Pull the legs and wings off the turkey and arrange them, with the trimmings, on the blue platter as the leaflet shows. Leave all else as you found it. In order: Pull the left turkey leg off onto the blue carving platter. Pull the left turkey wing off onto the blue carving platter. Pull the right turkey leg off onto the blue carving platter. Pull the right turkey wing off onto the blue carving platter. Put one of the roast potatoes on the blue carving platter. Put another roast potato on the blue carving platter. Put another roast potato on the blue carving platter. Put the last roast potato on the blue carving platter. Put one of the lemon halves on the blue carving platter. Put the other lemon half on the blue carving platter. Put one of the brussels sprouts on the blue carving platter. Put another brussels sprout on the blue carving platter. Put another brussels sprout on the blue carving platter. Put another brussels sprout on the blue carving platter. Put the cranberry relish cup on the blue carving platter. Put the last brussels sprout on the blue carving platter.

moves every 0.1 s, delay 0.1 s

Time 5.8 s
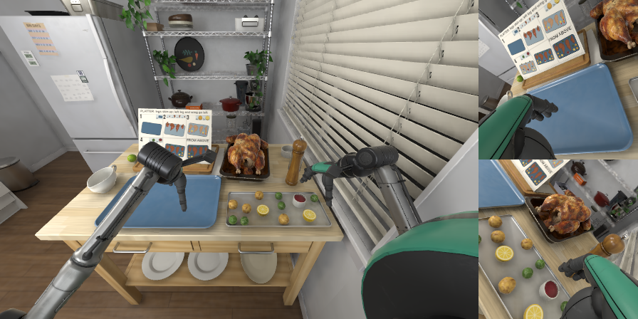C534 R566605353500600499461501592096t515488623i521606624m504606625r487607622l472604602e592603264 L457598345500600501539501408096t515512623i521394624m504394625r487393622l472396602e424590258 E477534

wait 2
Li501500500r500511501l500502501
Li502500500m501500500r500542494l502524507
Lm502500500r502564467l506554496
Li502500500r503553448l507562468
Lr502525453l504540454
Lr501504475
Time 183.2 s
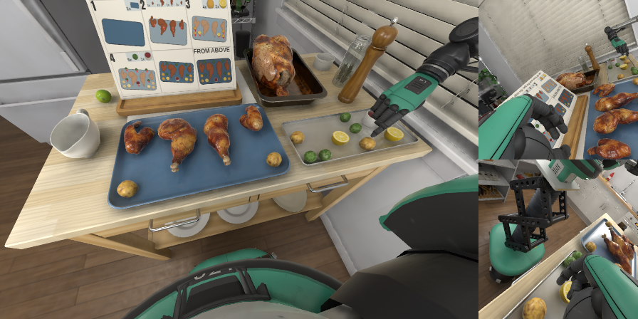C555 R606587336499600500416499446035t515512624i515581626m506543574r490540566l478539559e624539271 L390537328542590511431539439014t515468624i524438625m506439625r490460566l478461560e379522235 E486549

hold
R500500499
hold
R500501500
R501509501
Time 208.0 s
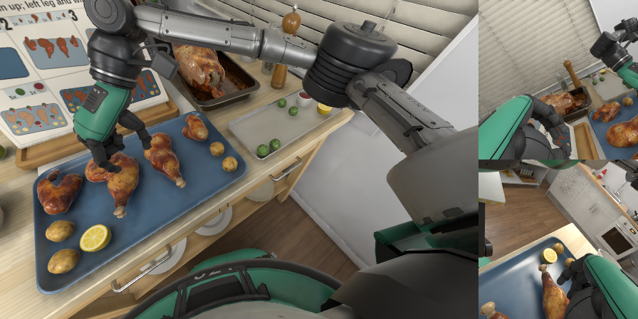C555 R449574299499600500444499417035t515512624i515581625m507544574r490540566l479540560e543535315 L390536328542590511431539439014t515468624i524438625m506439625r490460566l478461560e379521234 E486550

hold
hold
hold
R504495503500504500500t500497500i500503500 L502494500502498498500
R511491505500507500500 L506486500505495496500
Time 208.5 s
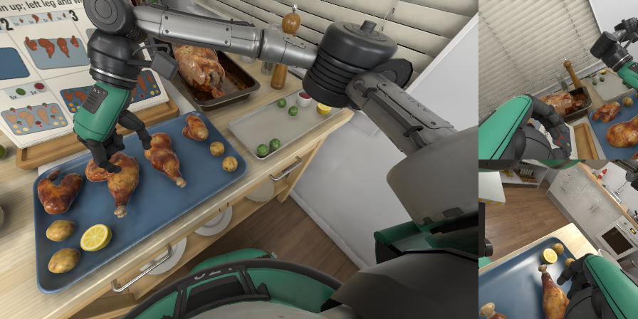C555 R449574299500600500444500417035t515512624i515581625m507544574r490540566l479540560e543535316 L390536328542590511431539439014t515468624i524438625m506439625r490460566l478461560e379521235 E486549

R526488513500510500500 L517477501509492493500
R540489521500512500500 L530472503512490492500
R548492527500512500500e552497500 L542471506513490492500
R550496528500510500500e552498496 L550473508513490492500
R549498528500508500500e548500493 L553476508513490492500
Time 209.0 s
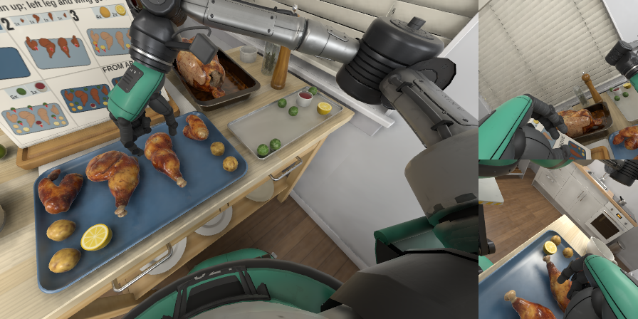C555 R466569309499600500429500430039t515509624i515584625m507544574r490540566l479540560e566533316 L404524331549581533446558439014t515468624i524438625m506439625r490460566l478461560e377524223 E486549

R548500528499507499500e544503491 L553479508513490493500
R548501528499507499500e540503489 L553481509514490494500
R549501528500507499500e540503486 L553483510515489494500
R549501528500507499500e536501485 L548486508515489494500
R549503528500506499500e533502484 L538491505515489495500
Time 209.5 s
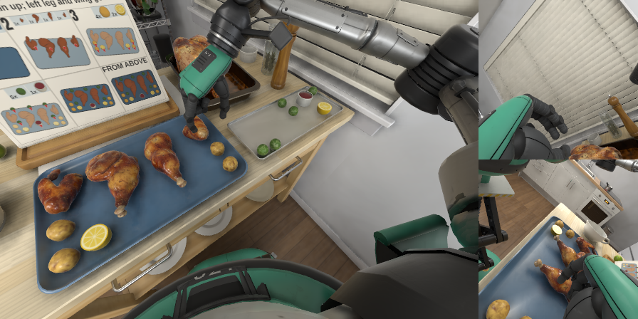C555 R489569322499600500421499439039t515509624i515584625m507544574r490540566l479540560e584535312 L428514336549566557463575446014t515468624i524438625m506439625r490460566l478461560e376525219 E486549

R549503528500506500500e531502483 L523495502513492496500
R548503528500506500500 L511498500509495497500
R548504528500506499500 L503500500504497498500
R548504528500506499500
R549505528500506499500
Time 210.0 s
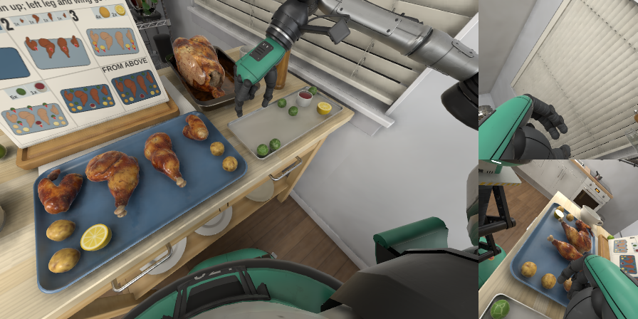C555 R514571337499600500415499448039t515509624i515584625m507544574r490540566l479540560e599536303 L439511338545550574474586457014t515468624i524438625m506439625r490460566l478461560e376525218 E486549

R549506528500506499500e515499487
R548506528500506499500e512499489
R548506528500506500500e509499492
R548507527500506500500e506500495
R548507528500507499500
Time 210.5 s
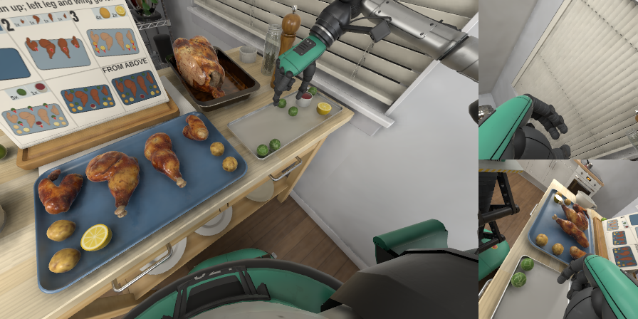C555 R540574352499600500409499458039t515509624i515584625m507544574r490540566l479540560e606536297 L439511338545550574475587457014t515468624i524438625m506439625r490460566l479461560e376525218 E486549

R548508527500507499500
R548510527500508499500
R548511527501508499500
R547512528501509499500
R545515527500510499500
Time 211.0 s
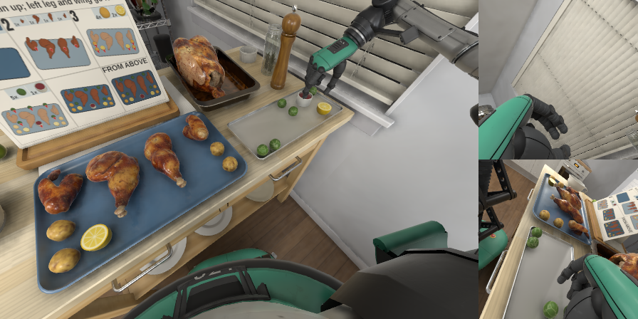C555 R565579366499600500404499470039t515509624i515584625m507544574r490540566l479540560e606537297 L439511338545550574475587457014t515468624i524438625m506439625r490460566l479461560e376525218 E486549

R540517524500512500500
R528516516500511499500
R515512509501509499500
R505506504
hold
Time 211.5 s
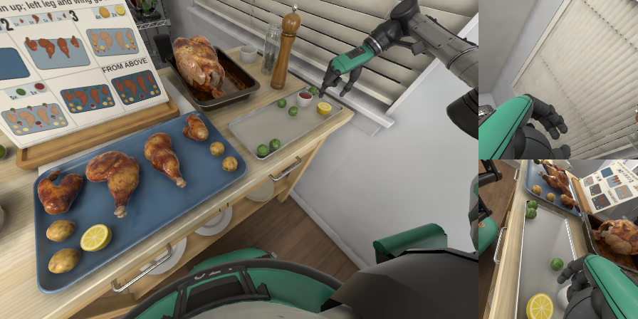C555 R582586376500600499401499488039t515509624i515584625m507544574r490540566l479540560e602539301 L439511338545550574475586457014t515468624i524438625m506439625r490460566l479461560e376525218 E486549

hold
hold
R499509501e499499501
R499518501
R499523501
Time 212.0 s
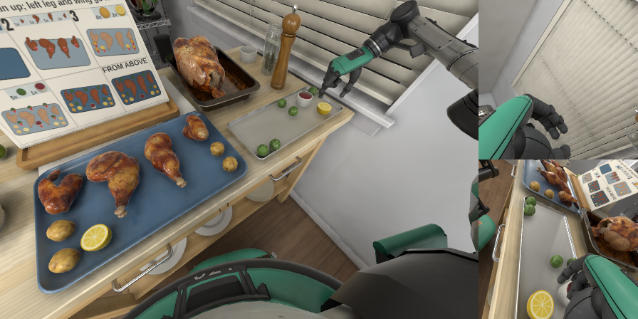C555 R582588377500600500401500489039t515509624i515584625m507544574r490540566l479540560e602539301 L439511338545550574475586457014t515468624i524438625m506439625r490460566l478461560e376525218 E486549

R500523501t500504500i500497500
R500521501t500506500i500495500
R500517500i500495500
R500510500t500504500i500495500
Rt500503500i500495500
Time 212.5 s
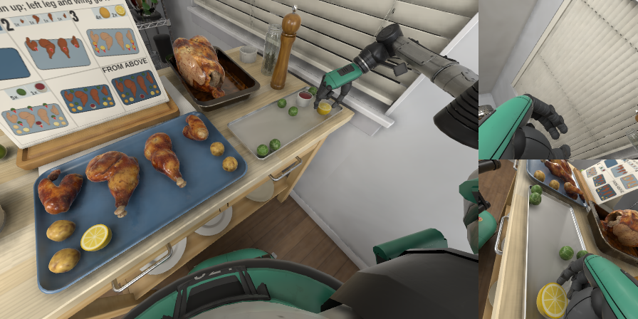C555 R582599377500600500401500489033t515514624i515580625m507544574r490540566l479540560e600543302 L439511338545550574475586457014t515468624i524438625m506439625r490460566l479461560e376525218 E486549

Rt500503500i500495500
R500498499t500503500i500495500
R500493499t501500500i500499500
R500486500t501507499i501493499m500500499r500500499l500500499
R500478500t501513498i501487498m500500497r500500497l500500497
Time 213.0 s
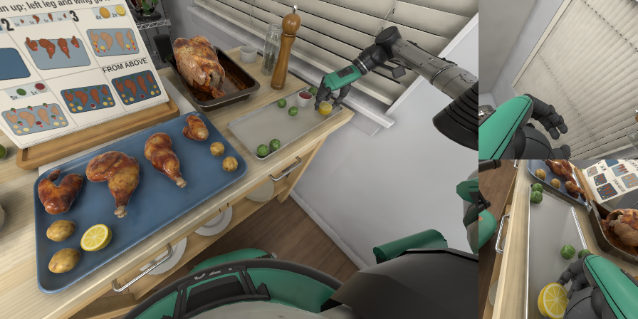C555 R582599377500600500401500489028t515516624i515575626m507544574r490540566l479540560e600543301 L439511338545550574475586457014t515468624i524438625m506439625r490460566l478461560e376525218 E486549

R499473500t501518497i502483496
R499475499m500500497r500500497
R500483499t501518497i502483496m500500497r500500497l501501498
R501492500m500500497l501501498
R500497500499501500500m500500497r500500497l501501498
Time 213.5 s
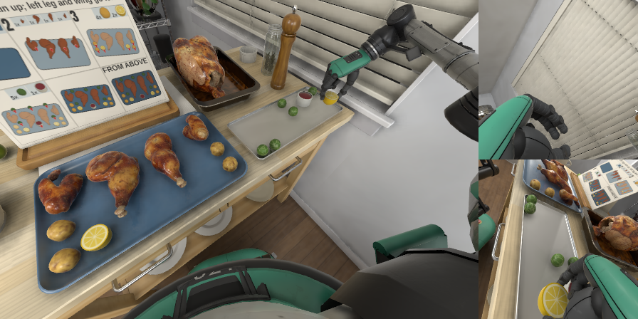C555 R582588377500600500401500489025t515518624i515573625m507544570r490540562l479540556e602540301 L439511338545550574475587457014t515468624i524438625m506439625r490460566l479461560e376525218 E486549

Rm500500497r500500497l500500498
R500500500500500500500
Rm500500497r500501497l500500498
hold
Rm500500497l500501498
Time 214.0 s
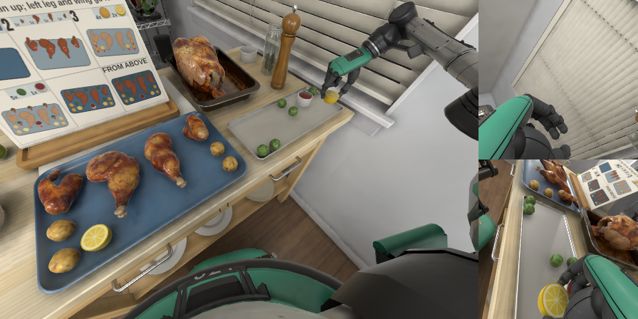C555 R582588377500600500401500490025t515518624i515573625m507544566r490541558l478541553e601540301 L439511338545550574475586457014t515468624i524438625m506439625r490460566l479461560e376525218 E486549

hold
R500499499m500501498r500501499
hold
R501499500
Rr500501499
hold
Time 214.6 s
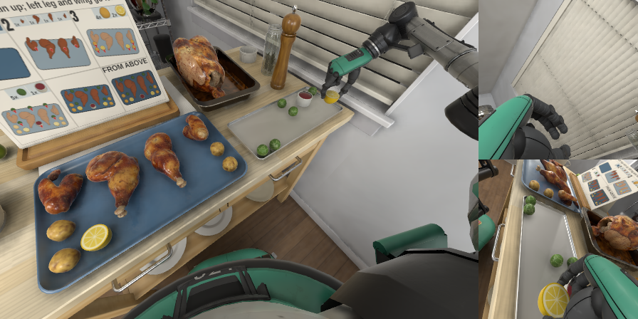C555 R582588377500600500401500490026t515518624i515573625m507545563r490542556l478542551e601540301 L439511338545550574475586457014t515468624i524438625m506439625r490460566l479461560e376525218 E486549

hold
R498495498500496500500
R493491495500492500500
R481487486500488500500
R469485477500485500500e512494491
